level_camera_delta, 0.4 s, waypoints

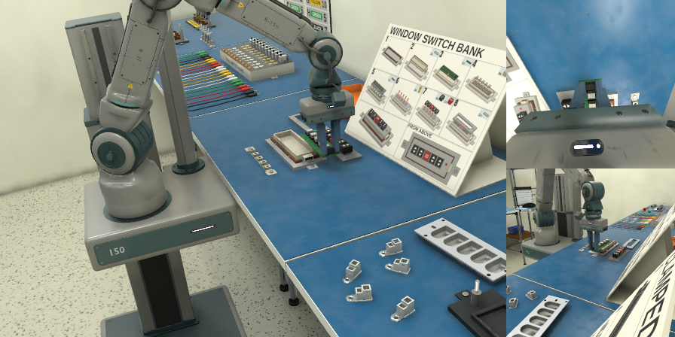R 109 530 1122, 0 100 1, -96 0 -28, 19. Base. Camera 601, -5 45 89, 99 12 0

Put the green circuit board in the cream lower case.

R453503576500495500491 B500500500
